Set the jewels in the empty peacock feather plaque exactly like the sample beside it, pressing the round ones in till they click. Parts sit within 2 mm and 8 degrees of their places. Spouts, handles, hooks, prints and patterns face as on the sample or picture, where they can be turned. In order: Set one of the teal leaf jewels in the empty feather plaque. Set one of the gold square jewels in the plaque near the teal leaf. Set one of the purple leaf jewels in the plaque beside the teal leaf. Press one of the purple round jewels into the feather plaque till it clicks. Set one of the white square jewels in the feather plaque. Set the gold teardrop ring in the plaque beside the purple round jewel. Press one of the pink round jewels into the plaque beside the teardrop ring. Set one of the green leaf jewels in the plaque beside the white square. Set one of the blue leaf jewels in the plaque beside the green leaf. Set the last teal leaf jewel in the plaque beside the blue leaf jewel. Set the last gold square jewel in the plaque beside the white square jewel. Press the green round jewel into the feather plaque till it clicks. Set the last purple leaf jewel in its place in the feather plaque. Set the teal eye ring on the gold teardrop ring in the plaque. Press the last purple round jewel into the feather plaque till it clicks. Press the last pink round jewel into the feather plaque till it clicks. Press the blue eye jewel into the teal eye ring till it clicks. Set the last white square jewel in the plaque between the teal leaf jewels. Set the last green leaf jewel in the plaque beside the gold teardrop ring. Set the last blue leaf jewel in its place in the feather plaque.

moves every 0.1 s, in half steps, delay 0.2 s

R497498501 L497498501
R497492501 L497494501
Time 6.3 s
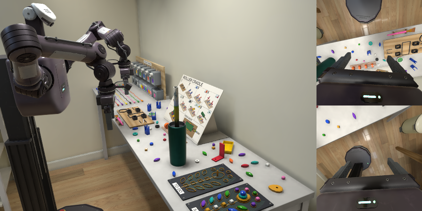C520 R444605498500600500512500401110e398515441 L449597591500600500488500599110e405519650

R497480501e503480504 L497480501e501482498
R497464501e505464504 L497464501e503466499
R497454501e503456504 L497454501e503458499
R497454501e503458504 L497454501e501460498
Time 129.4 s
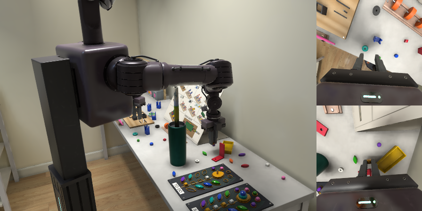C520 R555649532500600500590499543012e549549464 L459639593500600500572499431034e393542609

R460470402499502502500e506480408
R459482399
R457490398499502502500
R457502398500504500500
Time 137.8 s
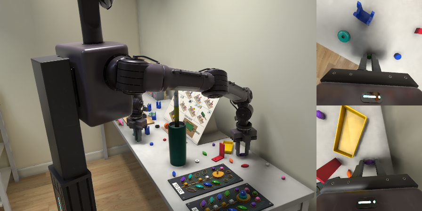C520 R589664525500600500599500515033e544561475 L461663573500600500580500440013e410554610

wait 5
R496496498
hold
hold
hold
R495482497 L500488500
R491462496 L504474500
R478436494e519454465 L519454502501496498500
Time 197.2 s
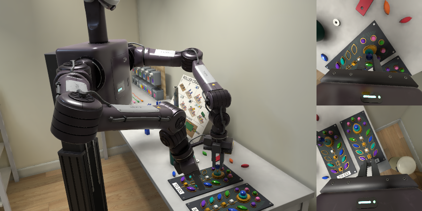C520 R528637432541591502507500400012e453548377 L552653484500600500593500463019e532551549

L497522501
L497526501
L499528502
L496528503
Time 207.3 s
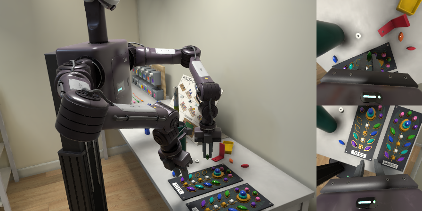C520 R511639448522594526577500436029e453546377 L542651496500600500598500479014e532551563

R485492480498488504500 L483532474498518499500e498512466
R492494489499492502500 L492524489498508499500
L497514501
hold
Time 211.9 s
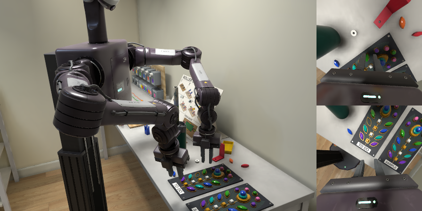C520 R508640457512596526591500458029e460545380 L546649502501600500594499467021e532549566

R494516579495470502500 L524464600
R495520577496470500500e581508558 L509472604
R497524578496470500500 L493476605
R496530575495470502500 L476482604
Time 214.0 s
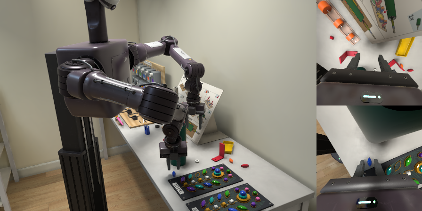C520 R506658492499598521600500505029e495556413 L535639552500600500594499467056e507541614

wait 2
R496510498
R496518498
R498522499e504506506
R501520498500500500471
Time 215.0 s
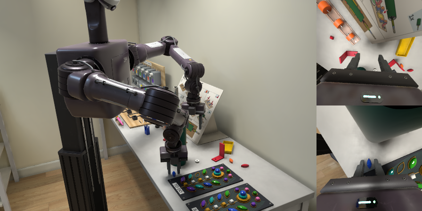C520 R507663492499598520600500505017e496558414 L535639552500600500594500467056e507542614

hold
hold
hold
R503486499500502500500
R510470498500506500500
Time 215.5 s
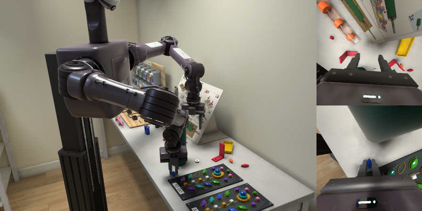C520 R506663492499598520600500504013e496558414 L535639552500600500594499467056e507542614

R531460490500514500500
R555458486500524500500
R571468485500530500500
R574482484500532500500
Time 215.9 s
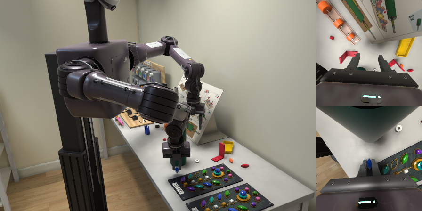C520 R514656491501598520600500494013e495555412 L535639552500600500594499467056e507542614

R569498486501532498500e505500509
R557510487501526498500e506504511
R537518491501516498500
R516518494500508500500
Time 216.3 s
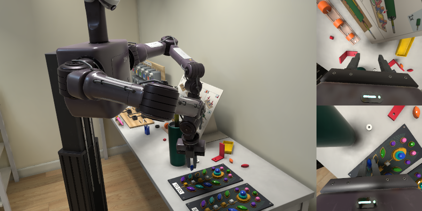C520 R529655488506598520596500471013e496554414 L535639552500600500594499467056e507542614

R504510497500504500500
hold
R498500499
hold
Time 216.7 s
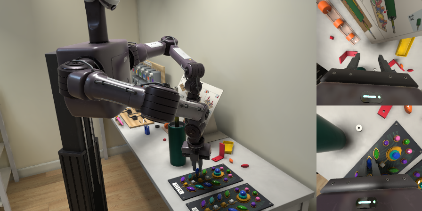C520 R532657488507598520595500467013e496556415 L535639552500600500594499467056e507542614

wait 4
R498504499
R498510499
R498516499
R498520499
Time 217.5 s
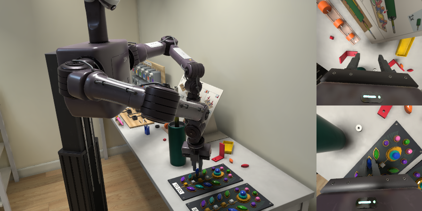C520 R532658488506598520595500468013e496557415 L535639552500600500594499467056e507542614

R497516501
R498510499
hold
hold
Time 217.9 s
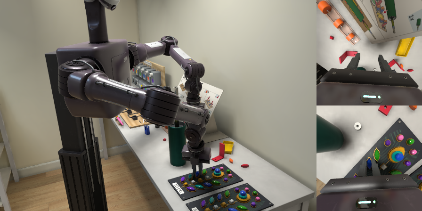C520 R532662488507598520595500468013e496559416 L535639552500600500594499467056e507542614

hold
R496502498500500500510
R496498498500500500507
hold
hold
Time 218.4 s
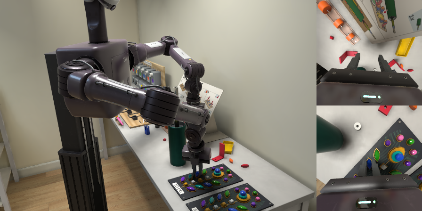C520 R532662488506598520595500468013e496559416 L535639552500600500594500467056e507542614

hold
hold
hold
hold
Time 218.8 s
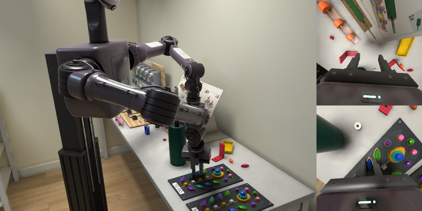C520 R531662488506598520595500468020e496559416 L535639552500600500594499467056e507542614

R498484495
R493466488498500499535
R481450469496500500500
R469442448495500502500e483456461
R459446432492500503500
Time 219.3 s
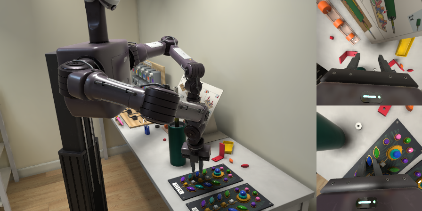C520 R530655485506598518595500468020e495555412 L535639552500600500594499467056e507542614

R454456423489500504500
R452464418489500504500
R452468418489500504500
R450474417489498506500e457470456
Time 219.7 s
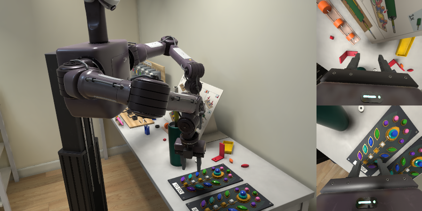C520 R520644466504599510595499467055e488546400 L535639552500600500594499467056e507542614

R451476415489500506500
R454480423491500505500
R461486433491500505500
R471490453
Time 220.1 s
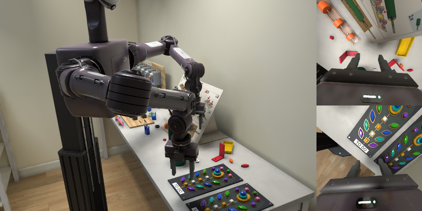C520 R510640449501600503595500468055e477541390 L535639552500600500594499467056e507541614

R482494472496500500500
R491496487497500501500
hold
hold
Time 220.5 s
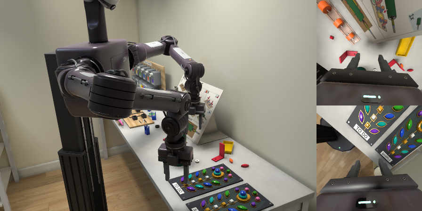C520 R507639443500600500595500468055e471540386 L535639551500600500594499467056e507541614

hold
hold
hold
hold
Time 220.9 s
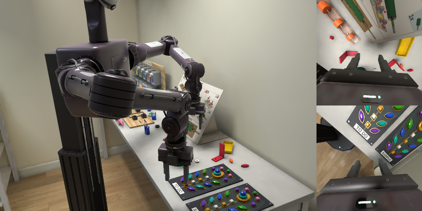C520 R508638443500600500595500468055e472540386 L535639552500600500594499467056e507541614

hold
hold
hold
hold
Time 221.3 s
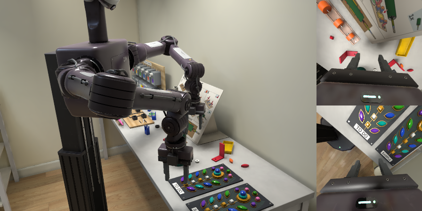C520 R508639443500600500595500468055e472540386 L535639552500600500594499467056e507541614

hold
hold
hold
hold
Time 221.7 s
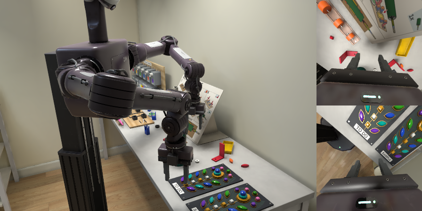C520 R508639443500600500595500468055e472540386 L535639552500600500594499467056e507541614

done
